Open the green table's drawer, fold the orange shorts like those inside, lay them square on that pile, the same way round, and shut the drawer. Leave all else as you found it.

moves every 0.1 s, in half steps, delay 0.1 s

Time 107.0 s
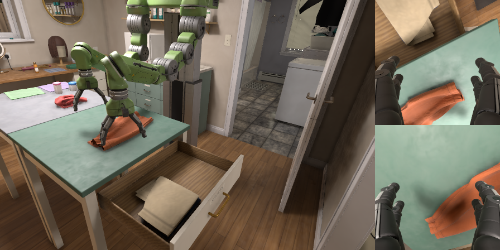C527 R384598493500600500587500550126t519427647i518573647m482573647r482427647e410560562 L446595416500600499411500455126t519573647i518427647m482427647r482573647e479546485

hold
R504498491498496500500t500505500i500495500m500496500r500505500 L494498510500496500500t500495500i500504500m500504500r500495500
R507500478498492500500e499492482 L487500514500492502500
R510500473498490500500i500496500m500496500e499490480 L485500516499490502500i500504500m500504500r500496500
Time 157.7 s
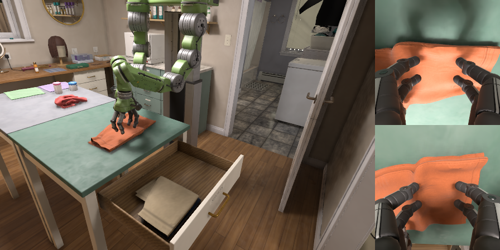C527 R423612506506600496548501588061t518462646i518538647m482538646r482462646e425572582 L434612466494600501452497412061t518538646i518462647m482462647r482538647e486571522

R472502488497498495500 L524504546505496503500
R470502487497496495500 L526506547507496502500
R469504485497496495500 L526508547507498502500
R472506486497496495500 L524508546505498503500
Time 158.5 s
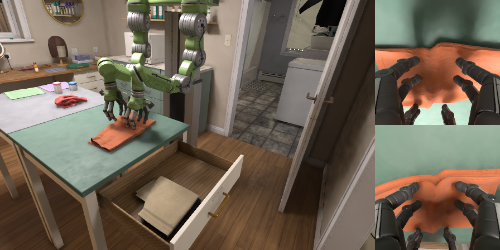C527 R413614500513599493544500590061t518462646i518538647m482538646r482462646e421572577 L442614481490599506455500411060t518538646i518462647m482462647r482538647e496576534

hold
R500504502 L500504500
R500510502 L500510500
R502514501 L502514500
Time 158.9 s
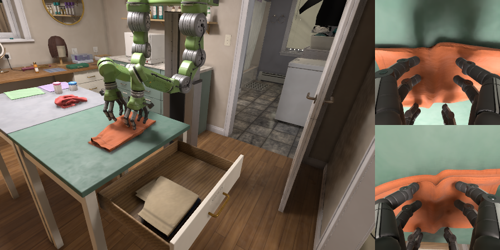C527 R413615500513599493544501590061t518462646i518538647m482538646r482462646e421572578 L442615481490599507455501410060t518538646i518462647m482462647r482538647e496576534

R502516501 L502514500
R502516501 L502514500
R500516502 L500514500
R500514502502500500500 L500514502500498500500
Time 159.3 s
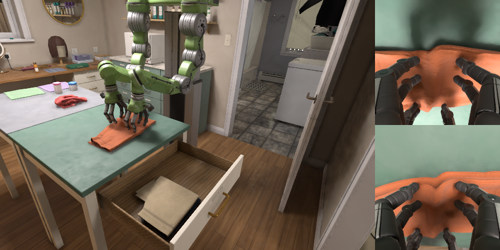C527 R413618500513599493544500590061t518462646i518538647m482538646r482462646e421573578 L442618481490599507455501411060t518538646i518462647m482462647r482538647e496577534

R501512504 L500512502
R500506502 L502506501500500500500
hold
hold
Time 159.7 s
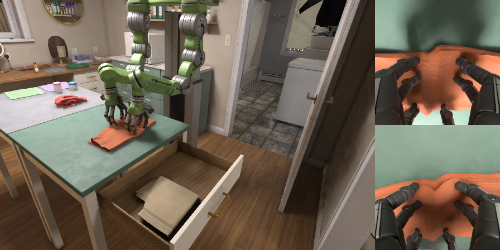C527 R413621500513599494544499590061t518462646i518538647m482538646r482462646e421574578 L442620481490599507456502410060t518538646i518462647m482462647r482538647e496577534

hold
L500500502
R500502502 L500502502
L499504502
L499504502
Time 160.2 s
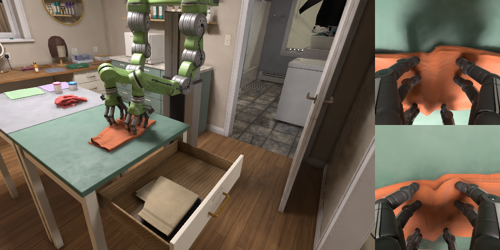C527 R413621500513599494544499590061t518462646i518538646m482538646r482462646e421574578 L442621481490599507456502410060t518538646i518462647m482462647r482538647e496578534

R502502501
L500502502i500500499
hold
R500502502
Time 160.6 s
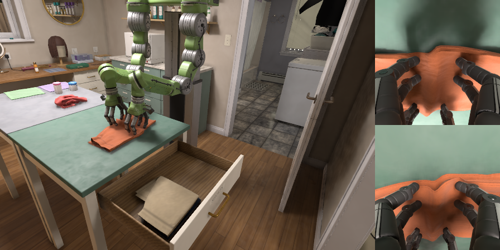C527 R414621500513599494544499590061t518461646i518538646m482538646r482462646e421574578 L442621481490599506456501410061t518538646i518461646m482462647r482538647e496578534

L500504502i500501500
hold
Lt500500501
L500502502
hold
R500504502i500501501
hold
Li500502501
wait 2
R500498502 Lt500501500
R500492502 Li500502500
